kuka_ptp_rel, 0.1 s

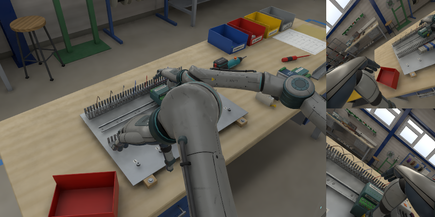R joints 103 28 70 56 46 48 -129, 823 -208 87, 40 -2 -92, 90 -21 39, 93, tips 15 -10 122, 21 103 119, 4 105 123, -13 105 119, -28 102 98. L joints 162 53 57 98 76 103 -172, 490 234 326, 0 0 -100, -100 -5 0, 93, tips 15 10 122, 21 -103 119, 4 -105 123, -13 -106 119, -28 -102 98. Torso joints 707. Camera 241 479 766, 48 -57 -67, -77 -64 0

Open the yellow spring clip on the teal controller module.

R: PTP_REL {A1 0.15, A2 0.02, A3 -1.00, A4 0.28, A5 0.11, A6 -0.58, A7 1.04}
L: PTP_REL {A1 0.08, A2 -0.05, A3 0.01, A4 -0.11, A5 0.03, A6 0.11, A7 -0.11}
SET_torso({t1 -0.8})
